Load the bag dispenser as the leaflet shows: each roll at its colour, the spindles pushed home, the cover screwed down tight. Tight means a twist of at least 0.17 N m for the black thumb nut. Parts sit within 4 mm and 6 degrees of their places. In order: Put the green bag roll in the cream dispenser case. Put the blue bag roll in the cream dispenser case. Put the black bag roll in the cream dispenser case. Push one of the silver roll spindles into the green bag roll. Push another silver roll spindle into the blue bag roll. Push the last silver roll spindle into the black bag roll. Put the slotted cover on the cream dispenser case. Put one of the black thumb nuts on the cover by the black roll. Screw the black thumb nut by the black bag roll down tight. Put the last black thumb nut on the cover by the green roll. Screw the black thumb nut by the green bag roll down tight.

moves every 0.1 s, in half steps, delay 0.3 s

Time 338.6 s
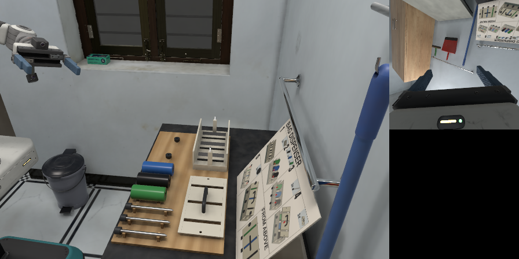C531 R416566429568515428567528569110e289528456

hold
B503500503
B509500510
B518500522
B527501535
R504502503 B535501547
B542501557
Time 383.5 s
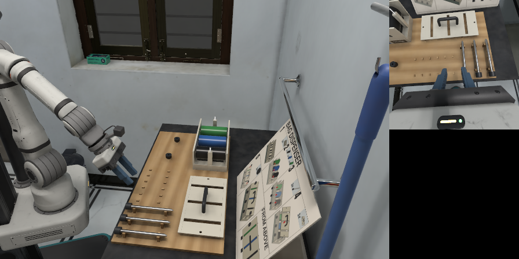C531 R451658427556583494487501401035e349573480

R500528491
R501514497
R500504500
hold
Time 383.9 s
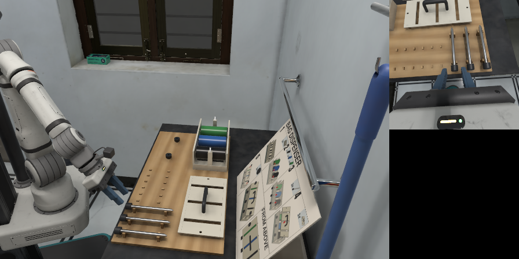C531 R448668421556583493487501401035e355572477

hold
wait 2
R506516499
R513532499
R514538498
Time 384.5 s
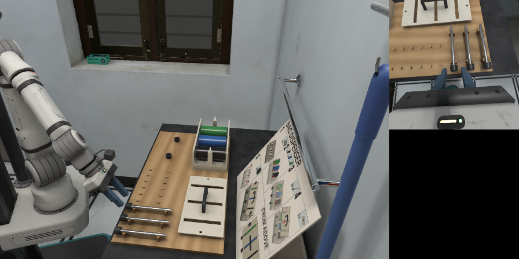C531 R448669421556583493487500401035e355572477

R511532499
R504518500
R501506502
hold
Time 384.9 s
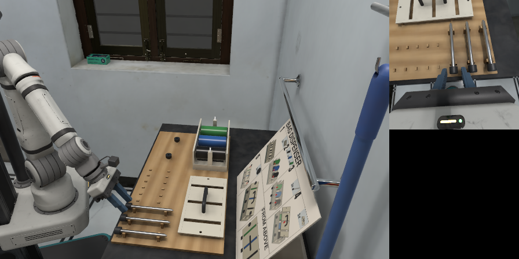C531 R451676421555583493487501401035e360571472

R500500500
R500500500500500500476
hold
hold
hold
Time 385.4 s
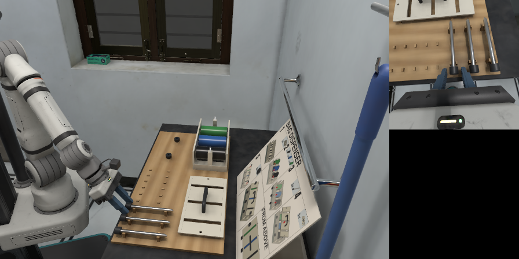C531 R450676421556583493487501401035e361571472

hold
hold
hold
hold
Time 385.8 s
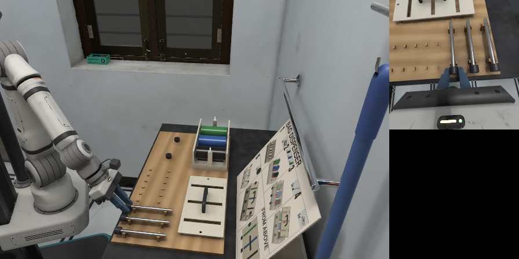C531 R450676421556583493487501401021e361571472

R500472500
R502446508
R505444540
R511458572
R515478594
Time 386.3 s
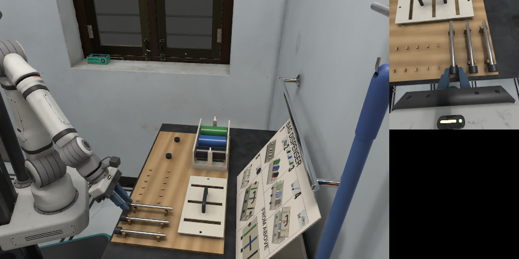C531 R451671422555583493487500401021e357571475

R518494604502500499500
R519502608
R517502609
R516504610
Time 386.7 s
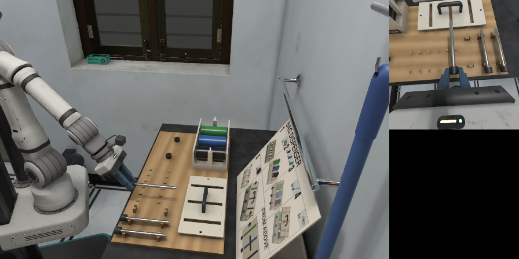C531 R454666443555583492486499401021e345573476

R517504611
R517504611
R516504610
R516506610
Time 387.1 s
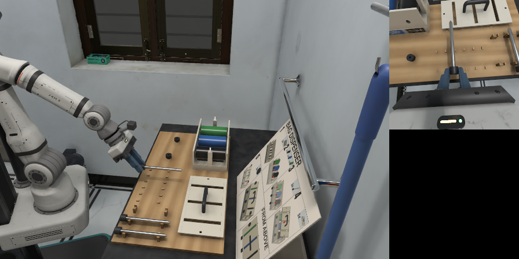C531 R457666463555583491486499401021e343573466

R517506609
R517506609
R515506608
R515506608
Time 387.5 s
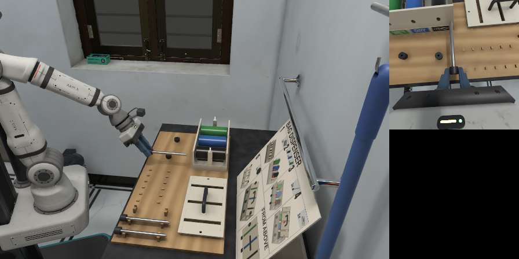C531 R461667486556583491486499401021e354571462

R517506607
R518504604
R514504597
R511504576
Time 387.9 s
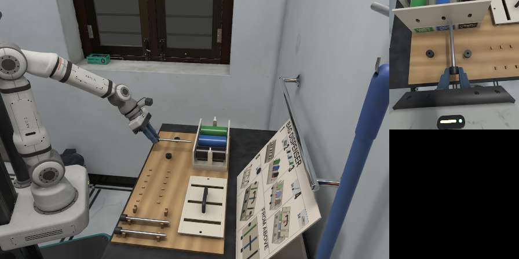C531 R465667509556583491486499401021e368570468

R509502553
R505500529
R501500511
R499500503
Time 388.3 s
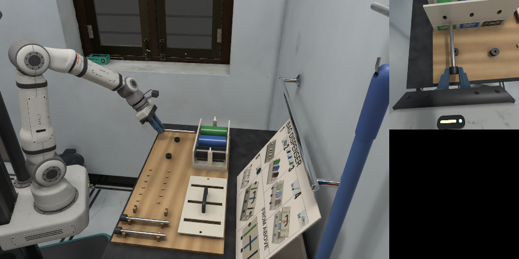C531 R468668527556583491486499401021e377571477

hold
hold
hold
R500498500
hold
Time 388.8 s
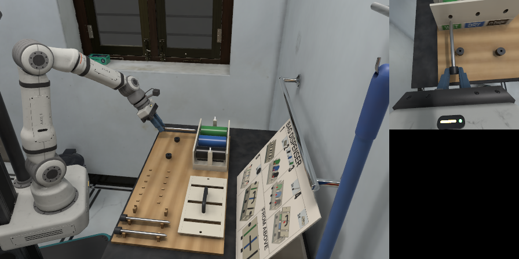C531 R468668528556583492486499401021e378572477

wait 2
R512500497
R523500494
R529500495
R533498496
R550498494
R566500491
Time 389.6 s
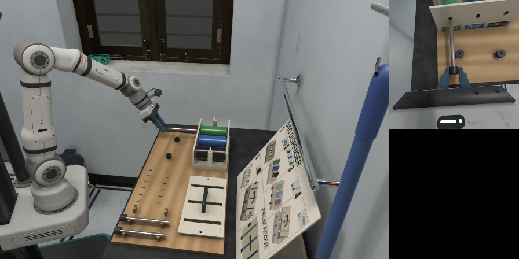C531 R472668527555583492486499401021e380572479

R577500491
R581498489
R577498491
R569498492
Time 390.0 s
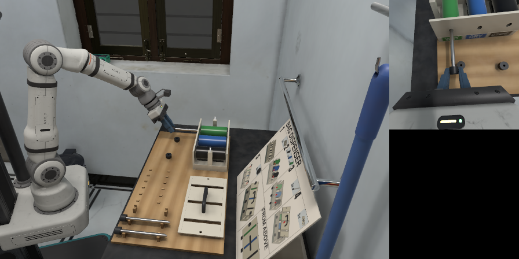C531 R486668525555583492486499401021e388574482

R552498493
R535498495
R525498497
R522498496
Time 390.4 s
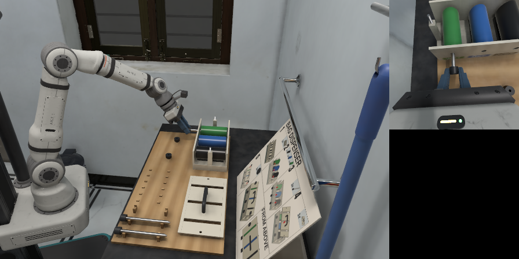C531 R499668523555583492486499401021e397577485

R514498498
hold
hold
R504500498502500499515
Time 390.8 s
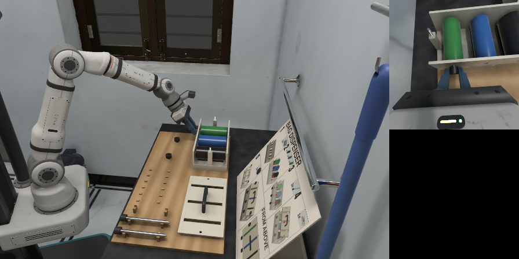C531 R505668522555583492486499401021e400578486

R504500498502500499513
hold
hold
hold
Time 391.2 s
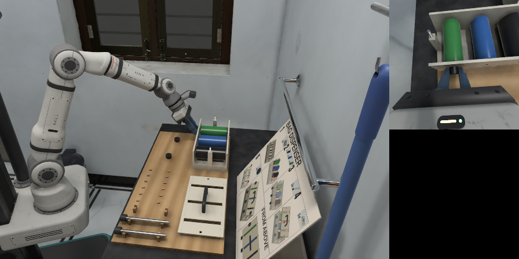C531 R505668522555583492486500401028e400578486

hold
R478494504
R449488504
R424480489
R418482465
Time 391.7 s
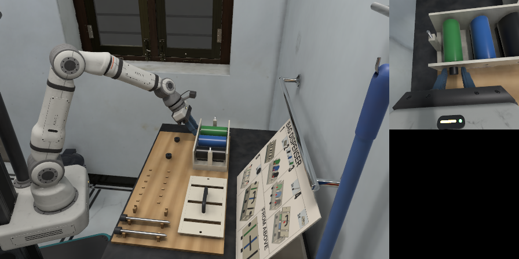C531 R503668523555583492486500401034e399577485

R430488435
R449494414
R461496401
R463496401
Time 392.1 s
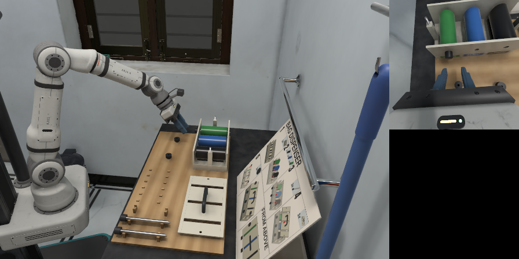C531 R487664516556583493487500401034e384572477

R463496401
R463496401
R464496398
R464496398
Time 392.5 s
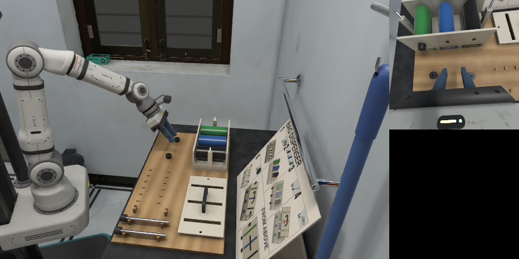C531 R480664497556583493487501401034e370571468

R464496400
R463496401
R462496399
R464496398
